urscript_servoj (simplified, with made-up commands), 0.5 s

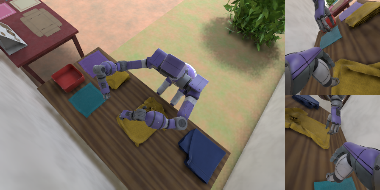R joints 100 49 -21 82 86 -103 -39, 574 -310 130, 4 -2 -100, 48 88 0, 37, tips 15 20 124, 21 72 126, 4 72 125, -13 73 122. L joints 123 17 -69 79 86 -72 -15, 601 -61 99, 9 3 -100, -29 96 1, 37, tips 15 -21 125, 21 -73 125, 4 -73 126, -13 -73 122. Torso joints 250. Base. Camera 817 210 1196, -36 -26 -89, -67 74 6
right: servoj([1.7523, 0.8481, -0.3724, 1.4264, 1.4932, -1.7919, -0.6810])
right: rq_move(157)
right: set_thumb([0.015, 0.020, 0.124])
right: set_index([0.021, 0.072, 0.126])
right: set_middle([0.004, 0.072, 0.125])
right: set_ring([-0.013, 0.073, 0.122])
left: servoj([2.1478, 0.3020, -1.2064, 1.3781, 1.4985, -1.2497, -0.2660])
left: rq_move(156)
left: set_thumb([0.015, -0.021, 0.125])
left: set_index([0.021, -0.073, 0.125])
left: set_middle([0.004, -0.073, 0.126])
left: set_ring([-0.013, -0.073, 0.122])
set_torso([0.250])
set_base([0.000, 0.000, 0.0000])

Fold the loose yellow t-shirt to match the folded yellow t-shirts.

right: servoj([1.7142, 0.9543, -0.3530, 1.4553, 1.5570, -1.7777, -0.6134])
right: set_thumb([0.014, 0.020, 0.124])
right: set_index([0.021, 0.073, 0.125])
right: set_middle([0.004, 0.073, 0.125])
right: set_ring([-0.013, 0.074, 0.122])
left: servoj([2.1437, 0.0632, -1.2283, 1.0905, 1.4516, -1.1902, -0.3430])
left: rq_move(155)
left: set_thumb([0.015, -0.020, 0.125])
